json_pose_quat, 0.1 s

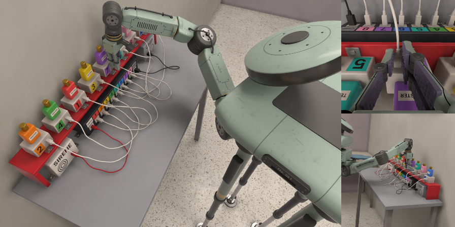R 759 169 168, 13 6 -99, -41 91 0, 13. Base. Camera -11 538 894, 45 -40 -80, -67 -74 0
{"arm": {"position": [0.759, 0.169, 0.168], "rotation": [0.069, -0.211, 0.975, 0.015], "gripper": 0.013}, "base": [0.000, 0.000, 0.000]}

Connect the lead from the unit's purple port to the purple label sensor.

{"arm": {"position": [0.767, 0.172, 0.167], "rotation": [0.081, -0.208, 0.975, 0.017], "gripper": 0.000}}
